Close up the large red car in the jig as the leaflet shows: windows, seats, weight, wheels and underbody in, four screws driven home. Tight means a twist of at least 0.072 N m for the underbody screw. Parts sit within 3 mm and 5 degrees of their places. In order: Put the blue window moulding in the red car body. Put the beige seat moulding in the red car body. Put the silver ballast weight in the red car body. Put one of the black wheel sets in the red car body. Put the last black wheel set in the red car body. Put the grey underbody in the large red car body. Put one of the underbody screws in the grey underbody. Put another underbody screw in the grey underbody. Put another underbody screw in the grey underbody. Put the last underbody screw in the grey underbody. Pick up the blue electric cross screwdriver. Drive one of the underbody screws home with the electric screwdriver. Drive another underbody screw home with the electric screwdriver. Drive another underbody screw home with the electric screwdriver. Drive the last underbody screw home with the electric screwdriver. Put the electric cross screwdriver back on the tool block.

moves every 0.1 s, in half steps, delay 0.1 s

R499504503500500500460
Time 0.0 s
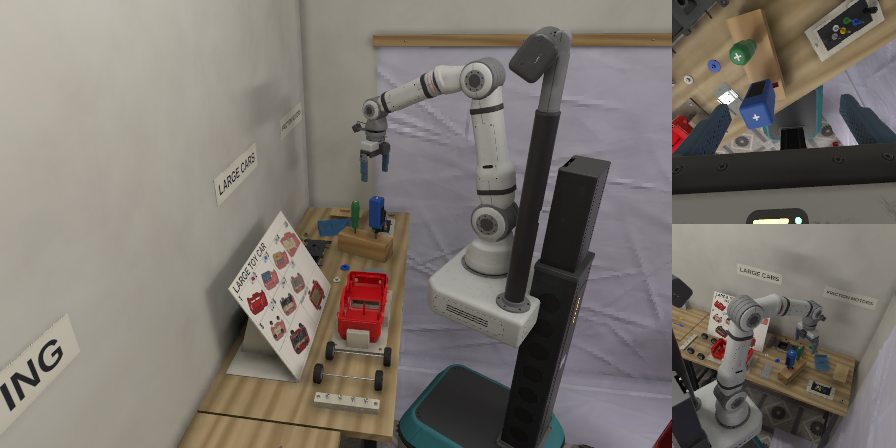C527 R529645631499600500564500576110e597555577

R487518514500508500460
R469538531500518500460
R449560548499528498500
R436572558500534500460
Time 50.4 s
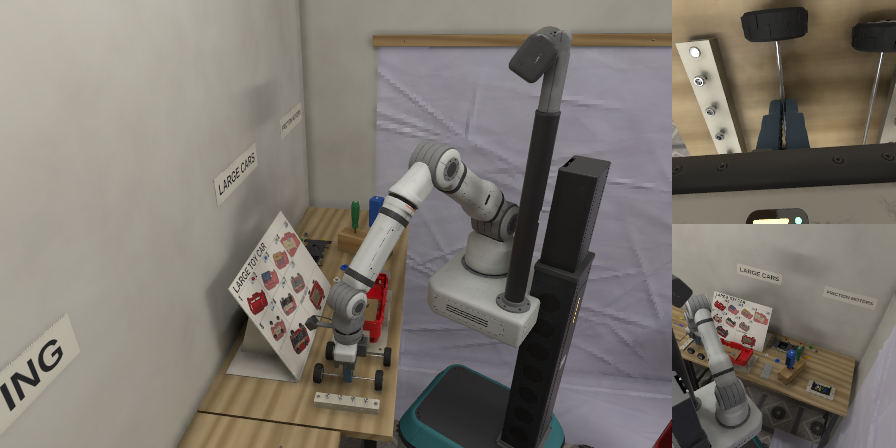C527 R502711461500600499517501598003e555591510

hold
hold
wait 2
R501474502
R501444502
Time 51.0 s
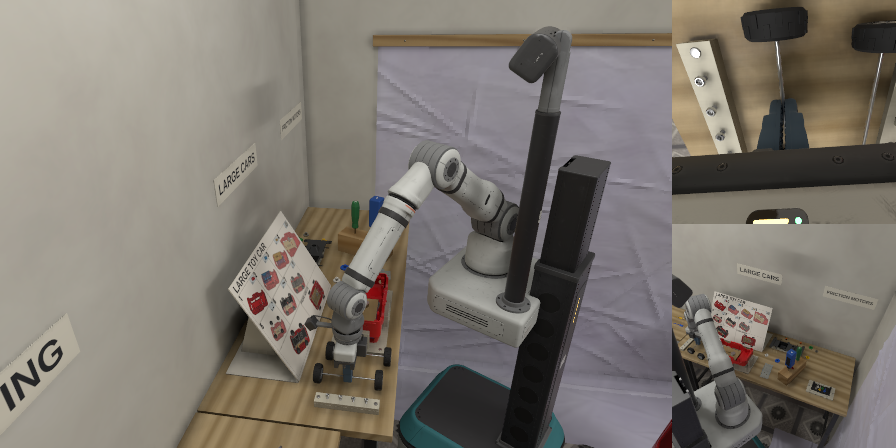C527 R502711461500600499517501598003e556590510

R501414506
R502402517
R507408542
R512424569
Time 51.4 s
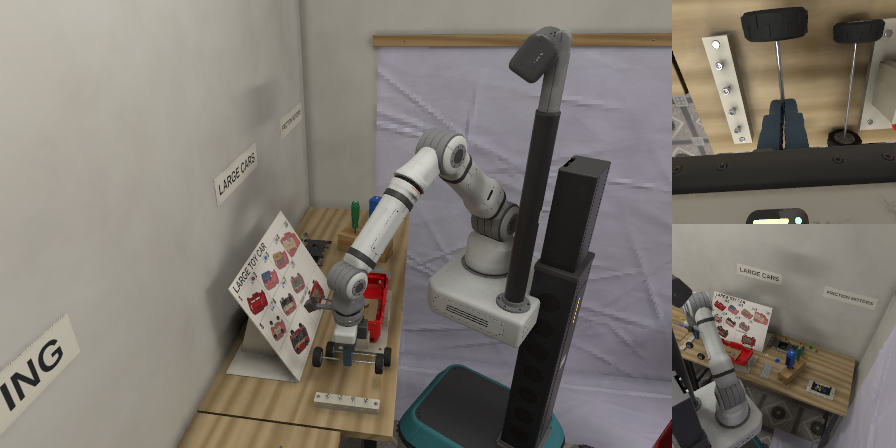C527 R502696462500600499517501598003e560583514

R517454591
R521480605
R522496611
R523500613
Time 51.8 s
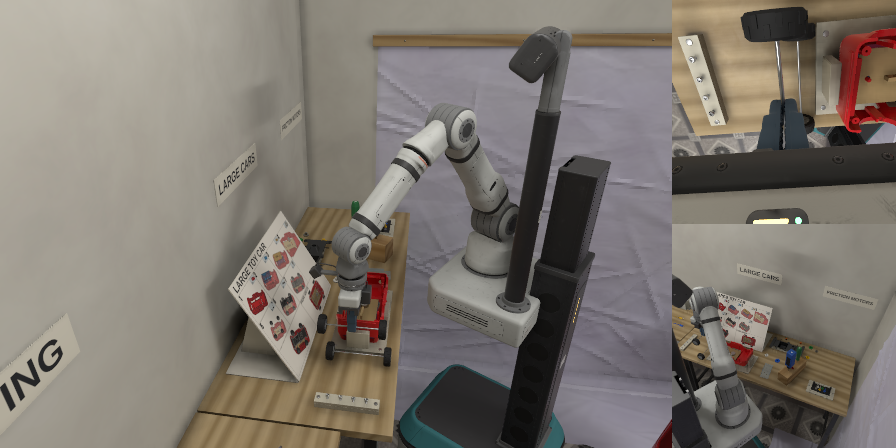C527 R505685479499600499517501598003e567572526

R522500611
R522502611
R522502611
R523502613
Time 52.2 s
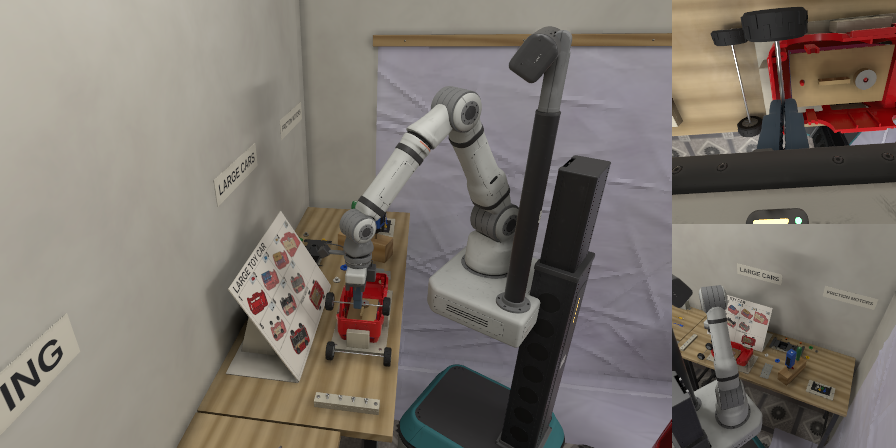C527 R509685501499600499517501598003e572565538

R522500611
R522500611
R520502608
R519506601
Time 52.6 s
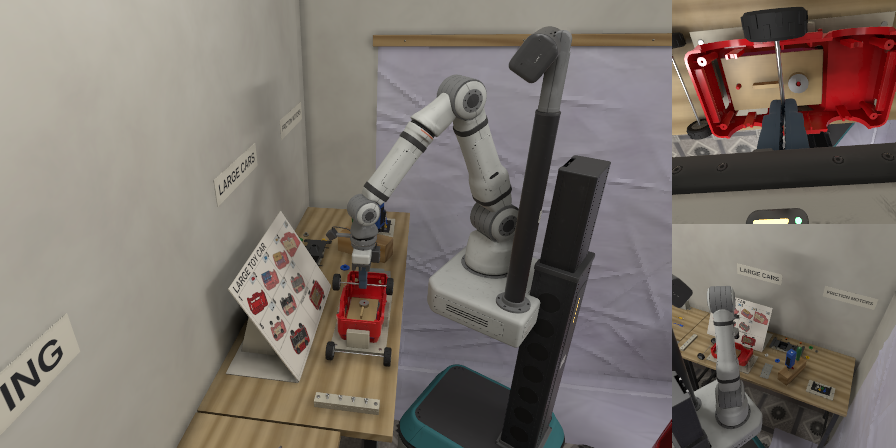C527 R514685524499600499517501598003e577561549

R515518578
R511530553
R504536528
R500534513
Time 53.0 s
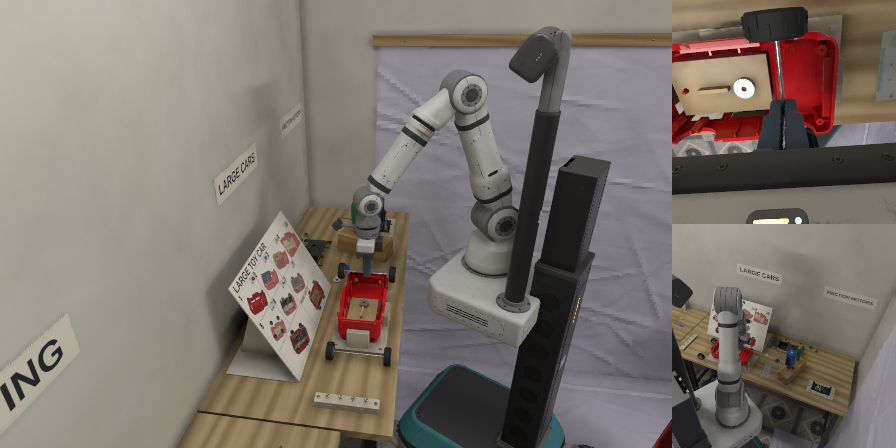C527 R517688540499600499517501598003e579559555

R500522504
hold
hold
hold
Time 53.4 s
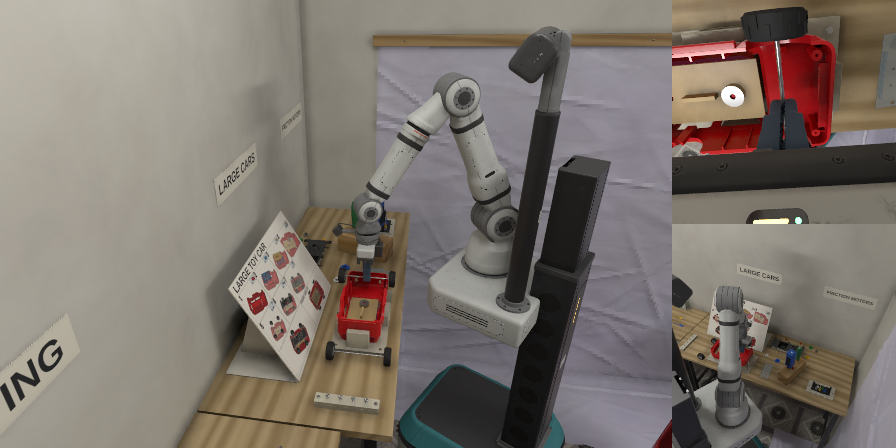C527 R517692541499600500517500598003e575561554

R499508503
R498514505
R500520504
R500524504
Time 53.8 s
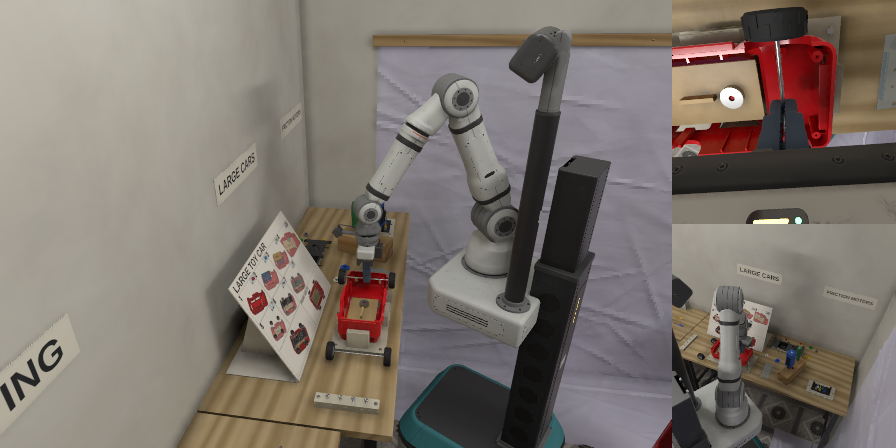C527 R517694541499600500517500598003e574562554

R501524502
R499520503
hold
hold
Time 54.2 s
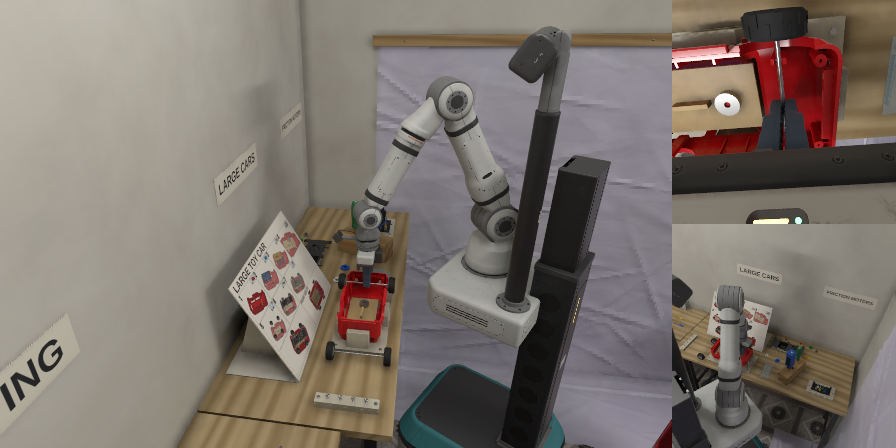C527 R517698541499600500517500598003e571563553

hold
R501502502499500498515
hold
hold
R500502504
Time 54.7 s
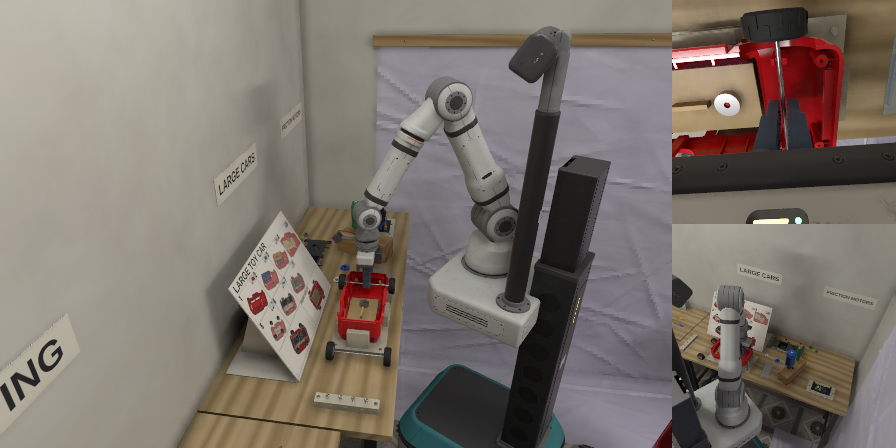C527 R517698541500600500518500598011e570563553

hold
hold
R499498503
R499472503
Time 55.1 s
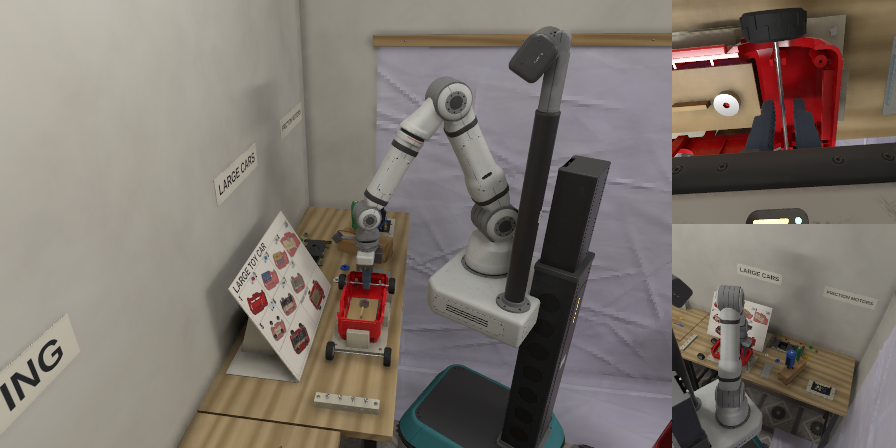C527 R517698541500600500517500598018e570563554

R498446496498500501506
R495442471
R491456441500500500500
R485480415
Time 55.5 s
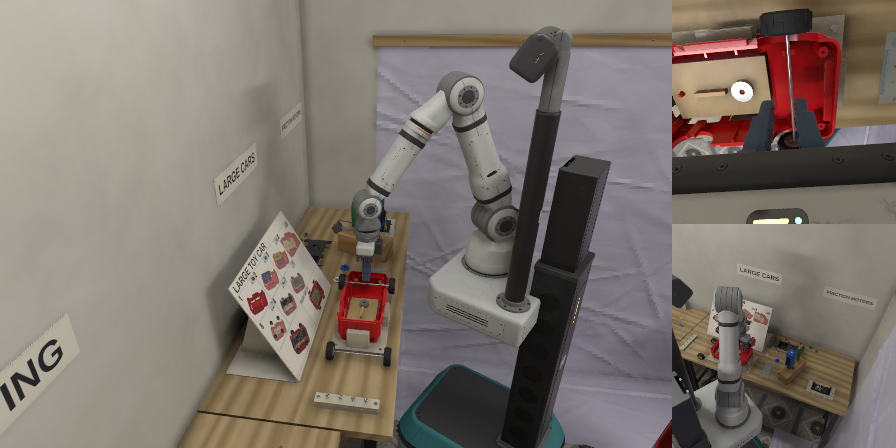C527 R517688537499600499517501598024e577560554

R484494399
R485502392500500500500
R484502390
R485504392
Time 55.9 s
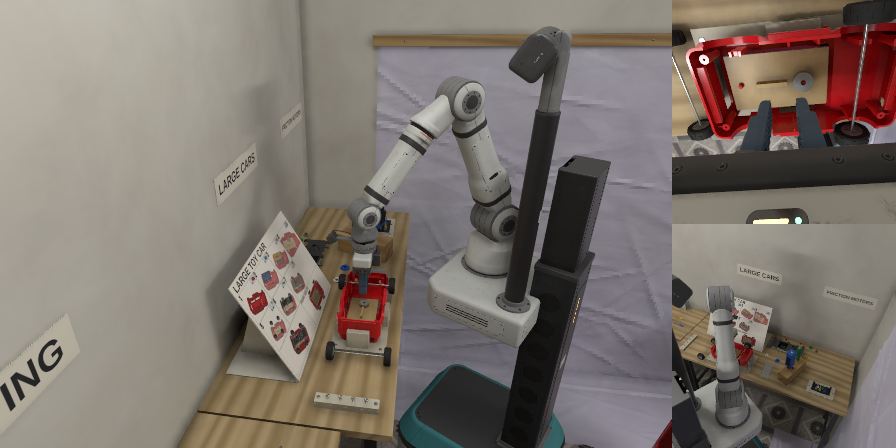C527 R513686516500600500517500598024e576562546

R483502393
R484504395
R486510398
R488526415
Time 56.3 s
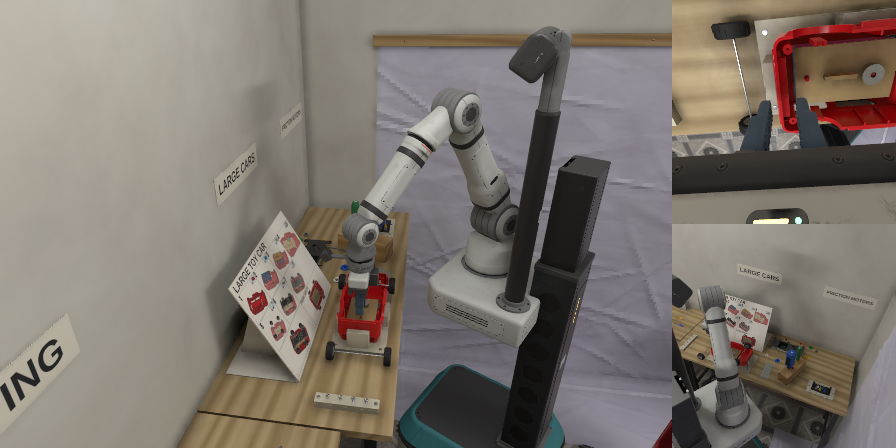C527 R510687491500600500518500598024e570568532

R489542438
R494558467
R497568486
R501568497
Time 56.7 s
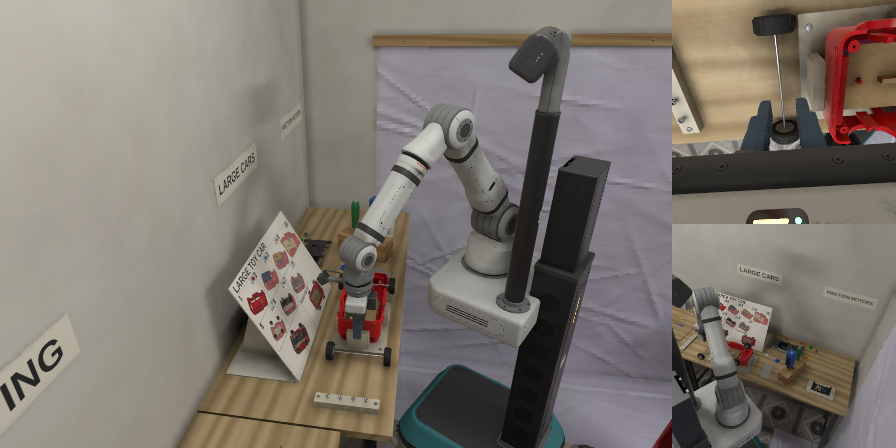C527 R509696482500600500518500598024e565573526

R501560502
R499538503
R499516503
hold
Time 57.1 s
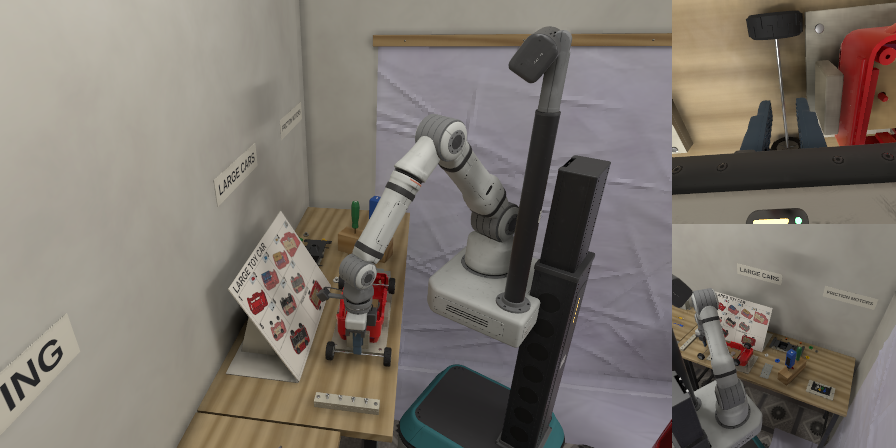C527 R508706481500600500518501598024e560579521

hold
R501512502
R503526501
R503530501
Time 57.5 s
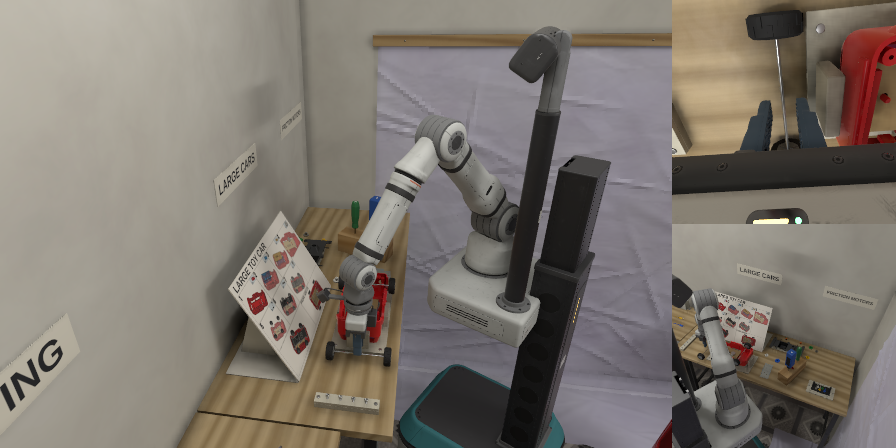C527 R509708481500600499518501598024e559580521

R501524502
hold
R499506503
hold
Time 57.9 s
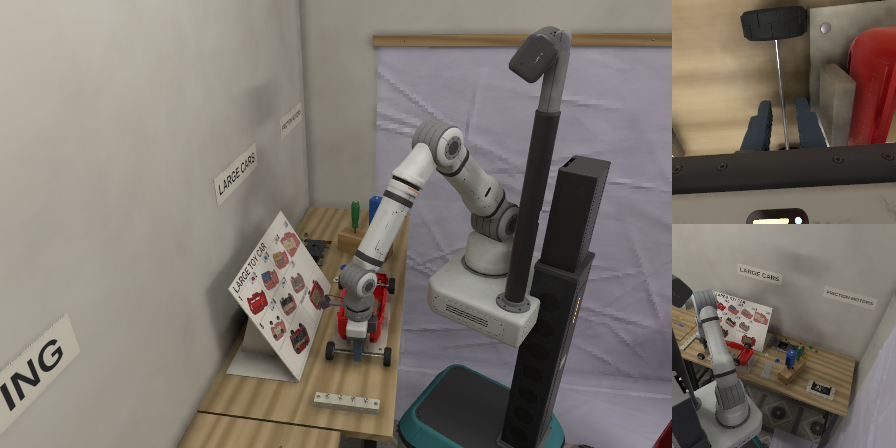C527 R509711481500600499518501598024e558581519

R500502504500500500492
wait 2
R501500502
R501500502500500500494
hold
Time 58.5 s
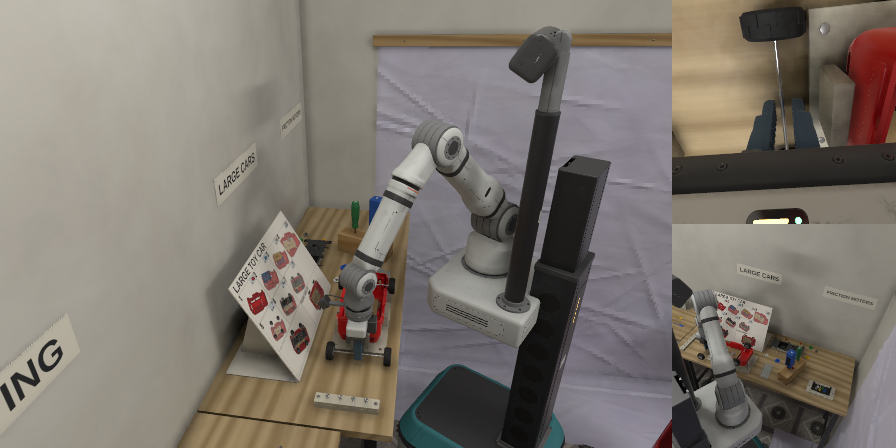C527 R509711481500600500518500598016e558582519

R499502503498500501497
hold
R499502503500500500497
hold
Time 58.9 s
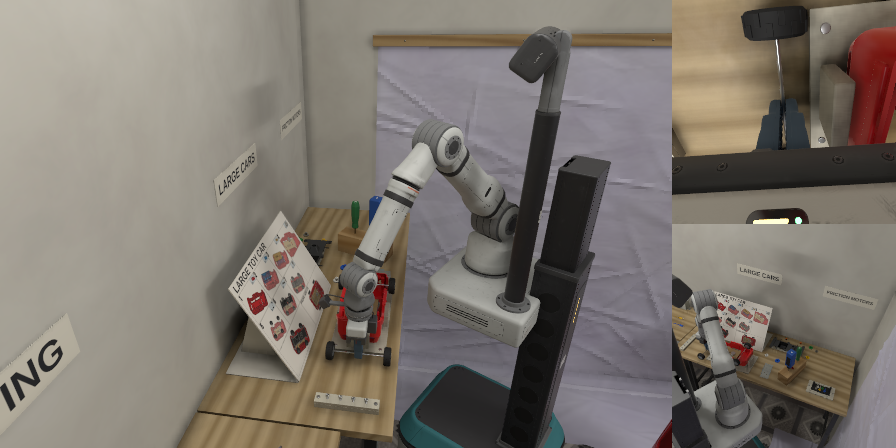C527 R509711481499600499518501598004e558581520

hold
hold
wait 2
R501476502
R499446503
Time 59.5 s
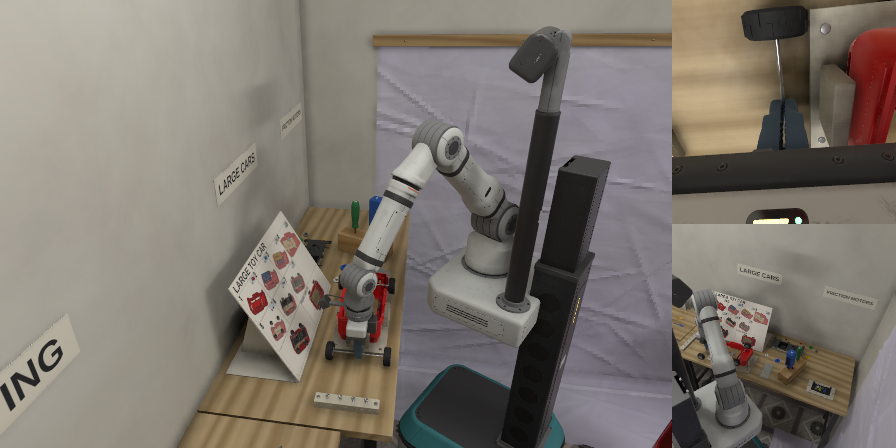C527 R509711481500600500518500598003e559581520

R500416504
R500404509
R502402524
R505412547
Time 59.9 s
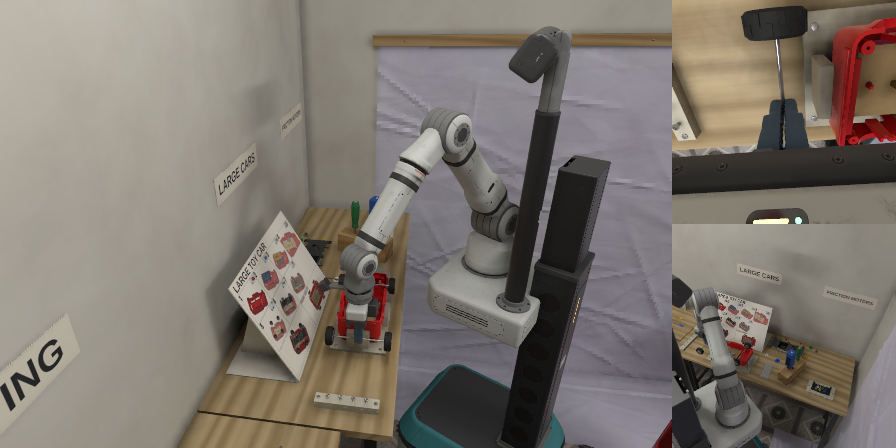C527 R509696481499600499517501598003e565574525

R507440576
R509468595
R510494597
R509510584
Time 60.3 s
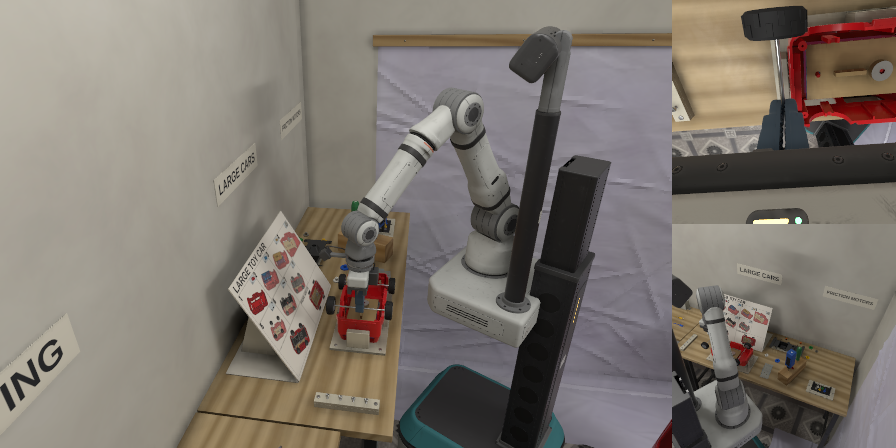C527 R510683495499600499517501598003e573565536

R506532558
R504546532
R500546513
R500536504
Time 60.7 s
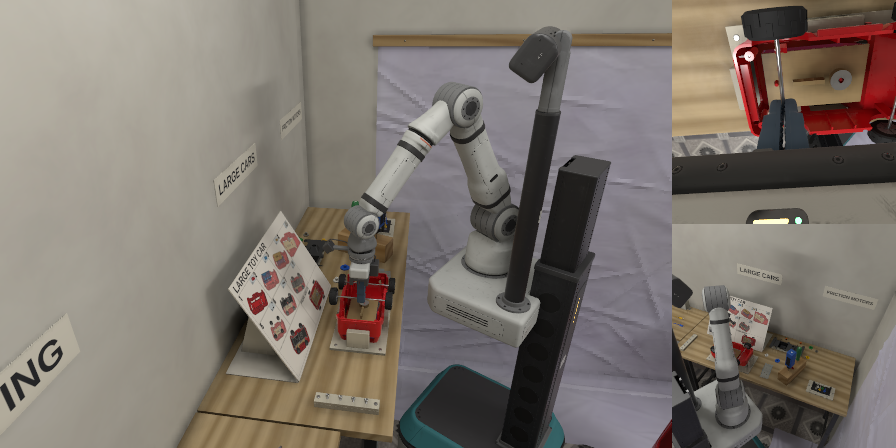C527 R512689507500600500517501598003e571565540

R499520503
hold
R499502503
hold
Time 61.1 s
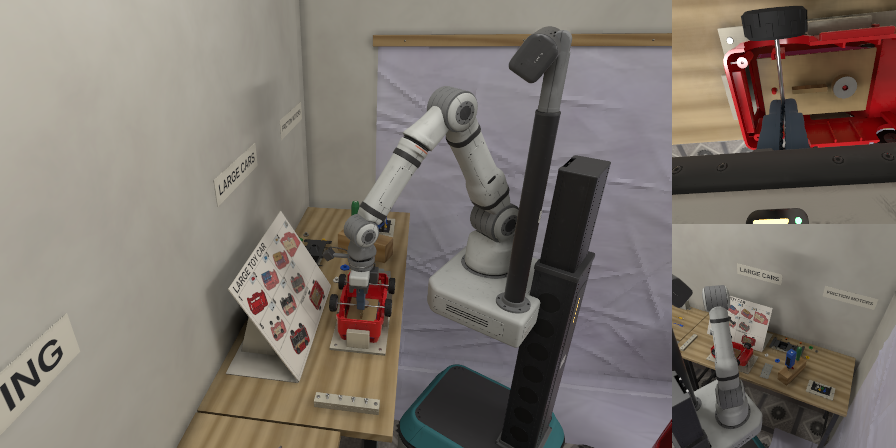C527 R511692507499600500517500598003e570566539

hold
R501508502
R501514502
R501520502
R500522500
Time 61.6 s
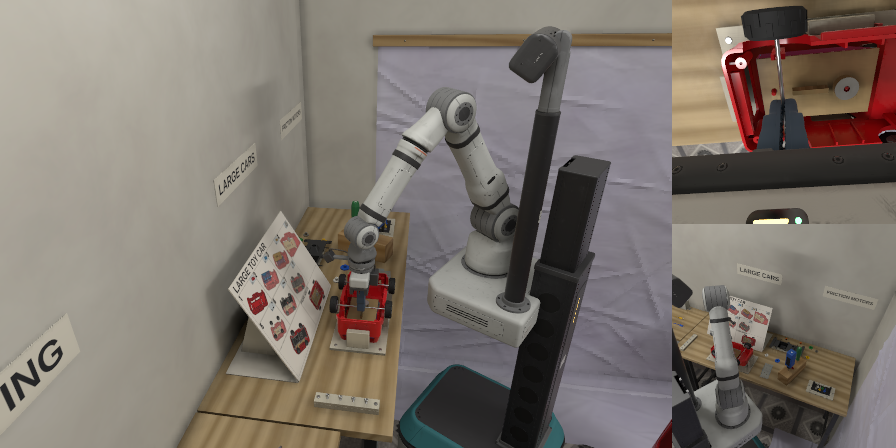C527 R511695507500600500517500598003e568567538

R501522502
R499520503
hold
R499504503
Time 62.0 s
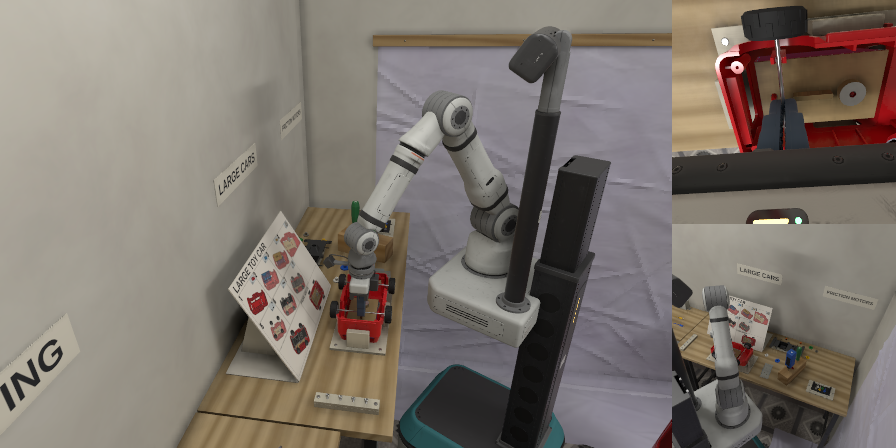C527 R511698507500600500517500598003e566568537

hold
hold
R499504503500500500515
hold
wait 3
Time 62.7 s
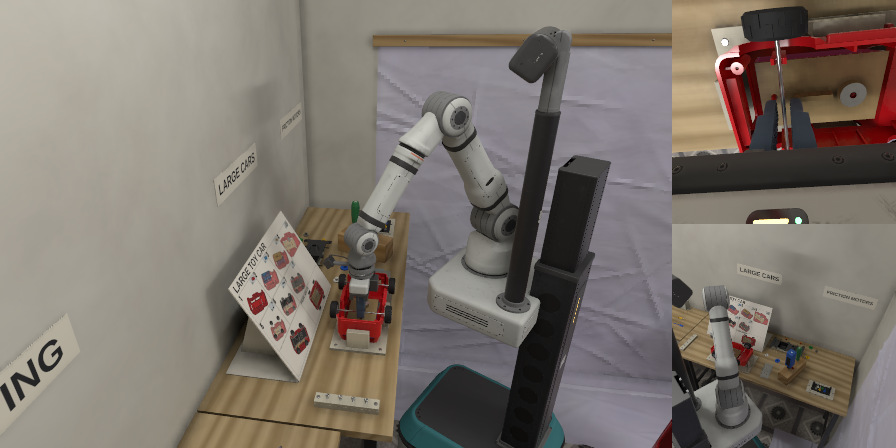C527 R511698507500600500517500598017e566569537

hold
R501486502
R500456504
R494440519498496501540
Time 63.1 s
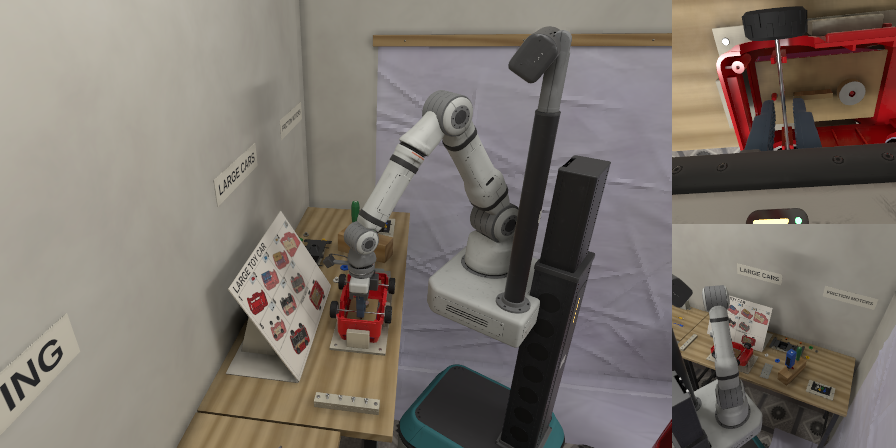C527 R511696507500600500517500598018e567568537

R485448544500488500540
R477468567499478498540
R471488577499470498540
R472498583500464500540
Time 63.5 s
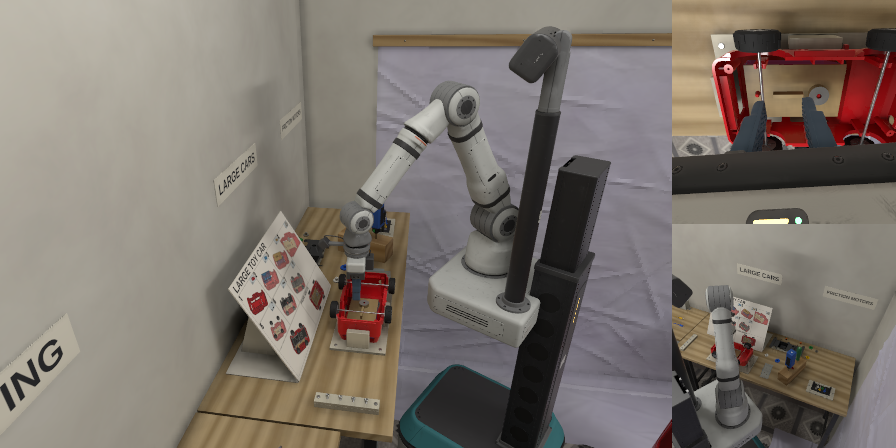C527 R508686516500600499507501600040e572564544

R471502584501462502540
R471502584501460502500
R471502584500460500500
R471504584502460499500
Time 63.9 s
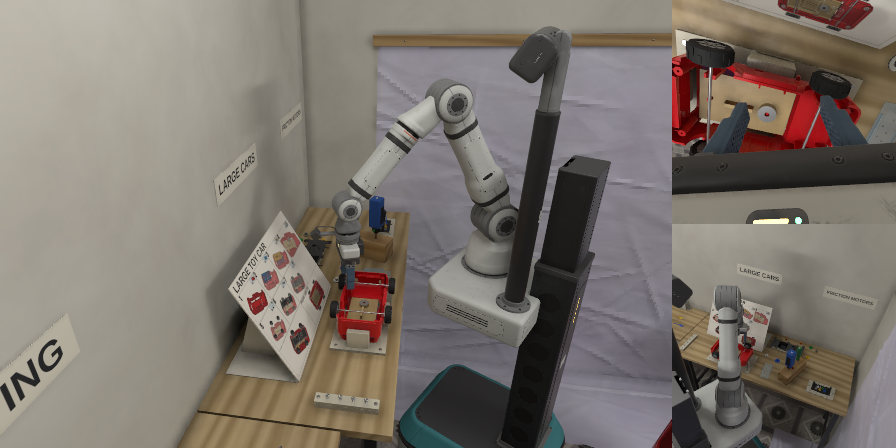C527 R502686533499600499479501598076e570564550

R471504584500462500500
R471502584500462500500
R471502584500460500500
R471502584501460502500
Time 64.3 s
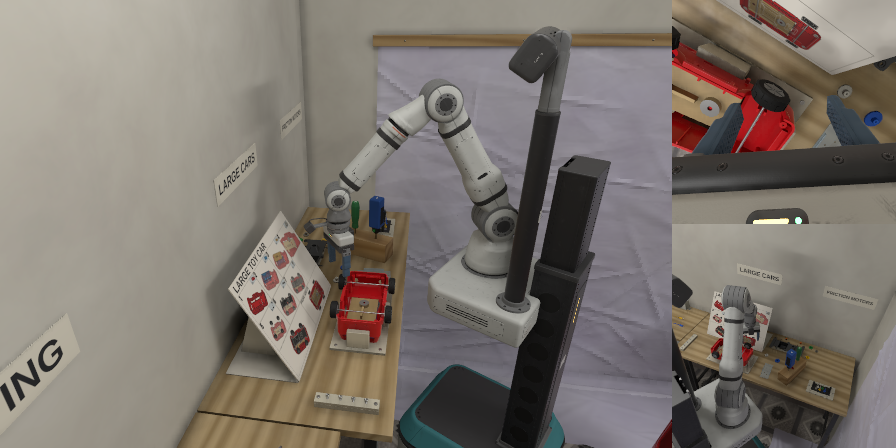C527 R496686550500600499453501588084e566565557

R471502584501460502500
R471502584500462500500
R469502585502462499500
R469504585503460501500
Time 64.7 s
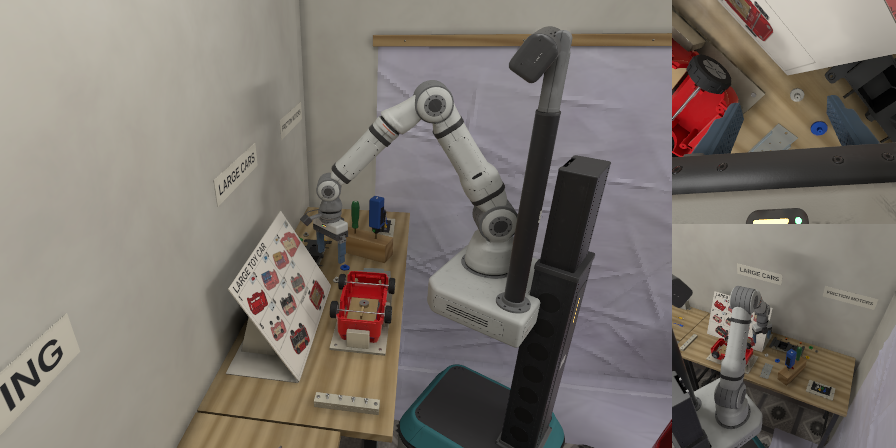C527 R490686567499600499431500572084e562567564

R471504584501460502500
R472502583500462500500
R471502584500462500500
R470502582500460500500
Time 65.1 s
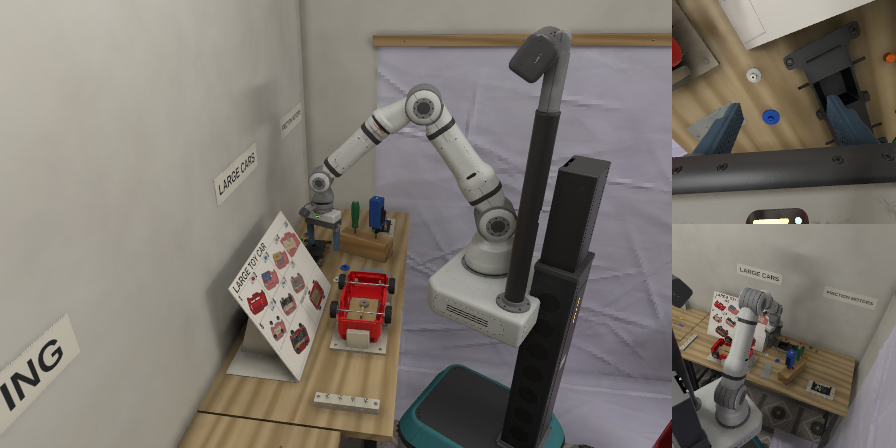C527 R484686584499600500413499550084e558570572

R471504584500460500500
R470506582501464502500
R471512582501468502500
R476528570500476500500
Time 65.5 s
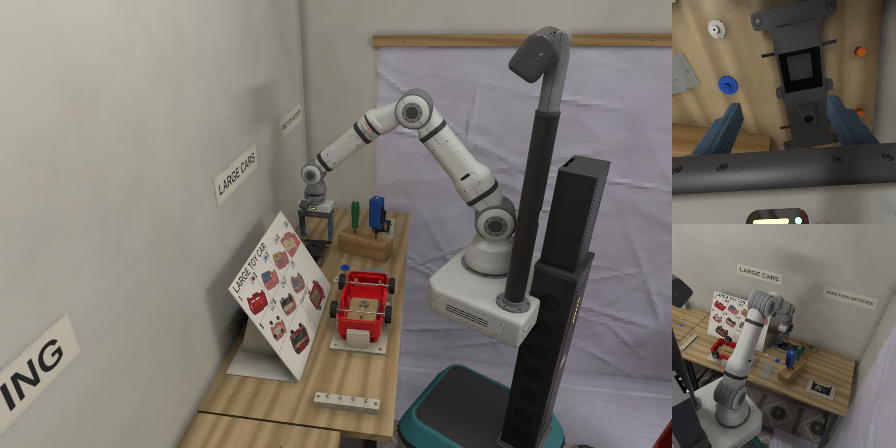C527 R477687601499600500403499525084e553575580

R481548553
R489560533
R495564516
R498550508501500502500
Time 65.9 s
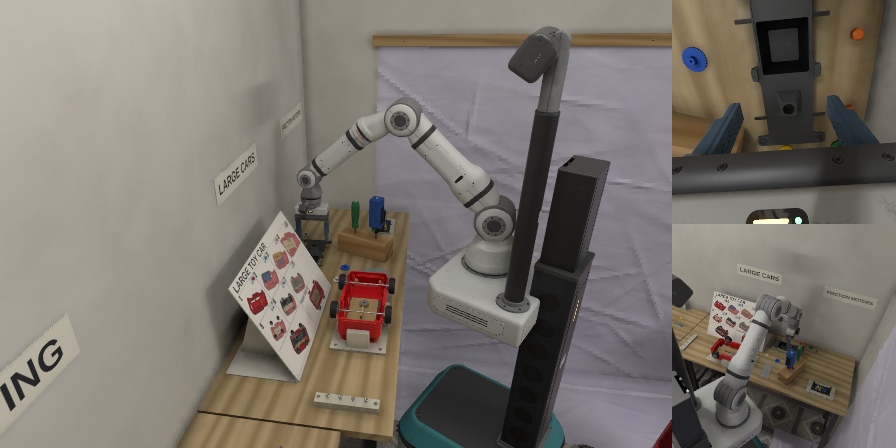C527 R474696610499600500402500517084e547582586

R500528504
hold
hold
hold
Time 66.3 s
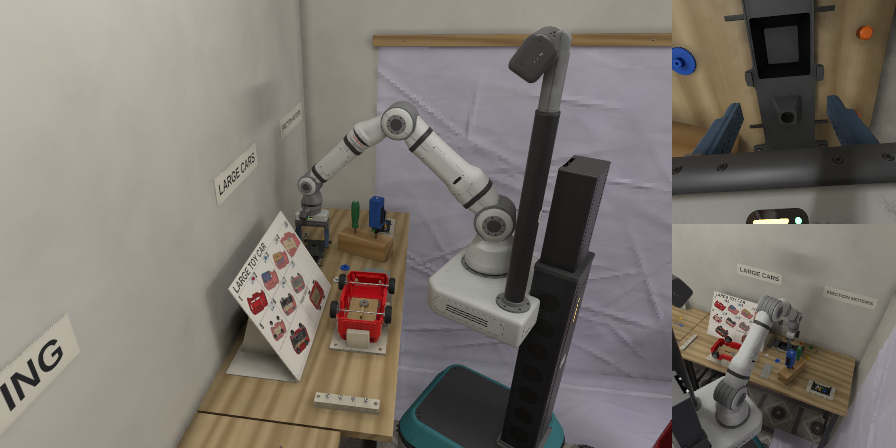C527 R474701610499600500401499517084e545585587

R497528504
R496548505
R496554505
R497540504
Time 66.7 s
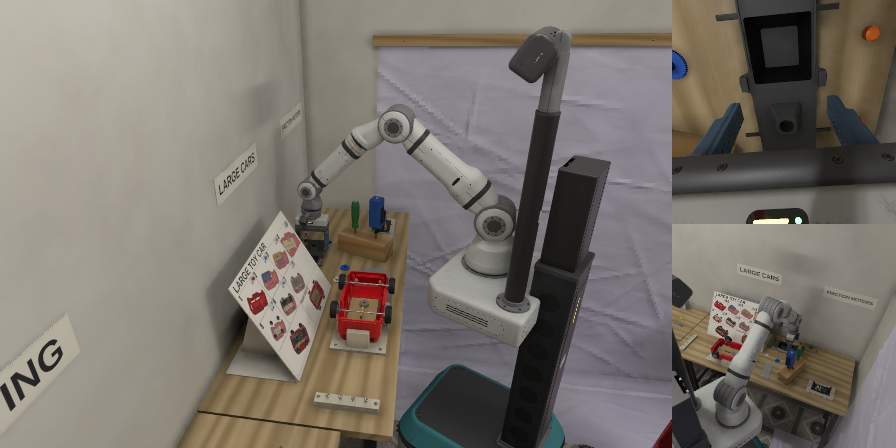C527 R473707611499600500401499517084e543588588

R501522502
R501510502
hold
R501502502500500500492
R501502502
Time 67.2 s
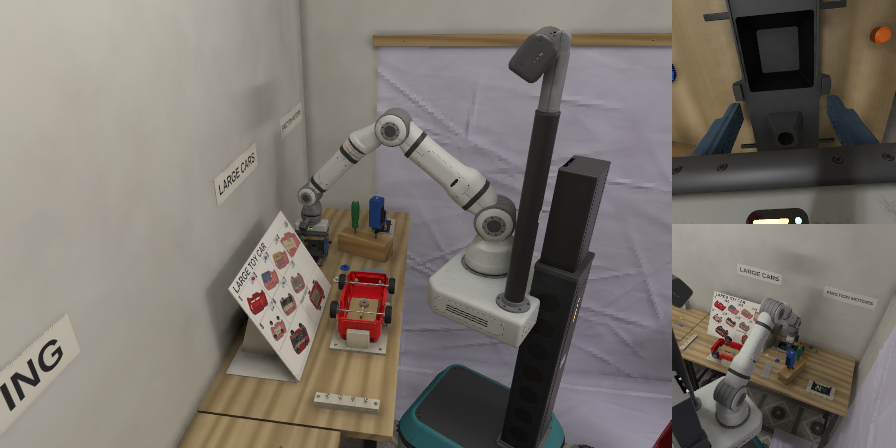C527 R473710611499600500402499517084e540590589

hold
R499504503500500500492
hold
R499502503500500500492
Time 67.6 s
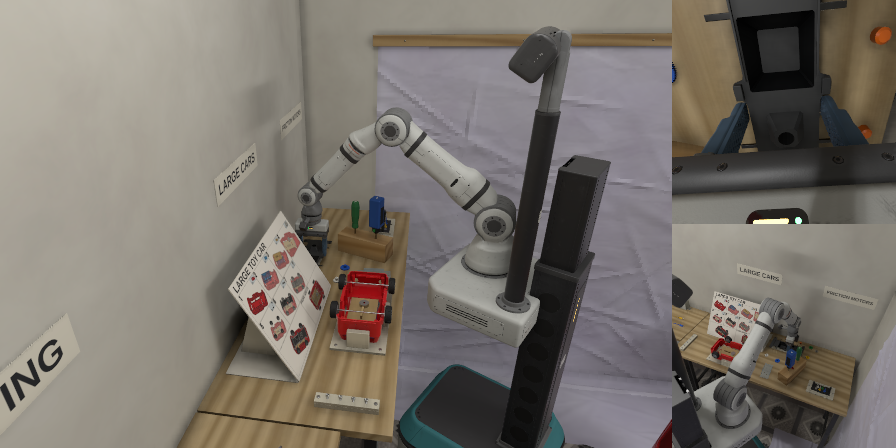C527 R473710611499600500402499517070e541590589

hold
R501502502500500500492
hold
hold
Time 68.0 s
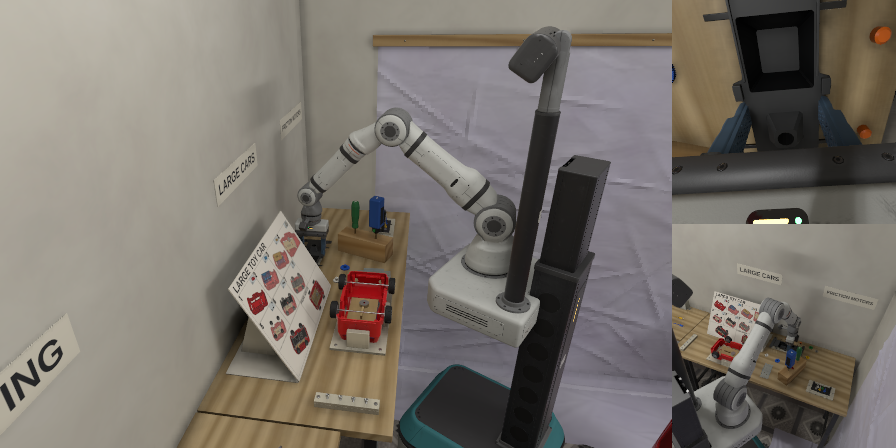C527 R473710611499600501401499517064e541590589

hold
hold
R499474503
R499444503
R501412502
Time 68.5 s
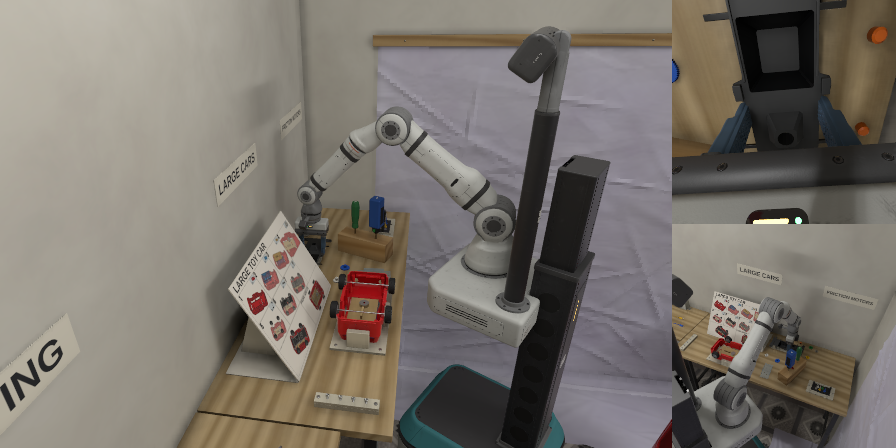C527 R473705611499600501401499517064e543588588

R502398504
R505388504
R514388504
R522390504
